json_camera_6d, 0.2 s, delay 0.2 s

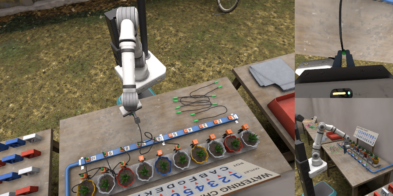R -93 86 923, -6 36 93, -87 44 -23, 12. Base. Camera 969, -5 -52 -85
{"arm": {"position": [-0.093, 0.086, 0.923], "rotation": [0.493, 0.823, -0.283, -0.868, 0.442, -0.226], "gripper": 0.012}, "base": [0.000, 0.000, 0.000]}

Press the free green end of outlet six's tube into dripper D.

{"arm": {"position": [0.002, 0.085, 0.884], "rotation": [0.353, 0.764, -0.540, -0.933, 0.329, -0.145], "gripper": 0.000}, "base": [0.000, 0.000, 0.000]}
